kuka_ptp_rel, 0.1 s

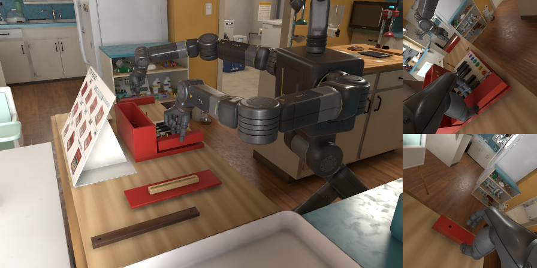R joints 104 45 -120 42 75 -70 80, 612 -590 934, 0 0 -100, 25 -97 0, 45, tips 15 17 124, 23 77 125, 6 77 125, -10 40 66, -21 39 60. L joints 93 23 -91 96 86 -51 -8, 475 -56 932, 12 3 -99, -18 98 0, 27, tips 17 -24 126, 20 -67 126, 4 -65 125, -10 -40 67, -21 -39 59. Torso joints 264. Base. Camera 617 968 1416, -19 -89 -42, -98 21 1

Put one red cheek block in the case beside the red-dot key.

R: GRIP(45.2)
L: PTP_REL {A1 -0.27, A2 -0.01, A3 -0.12, A4 -0.02, A5 -0.28, A6 0.20, A7 0.01}
L: GRIP(12.4)
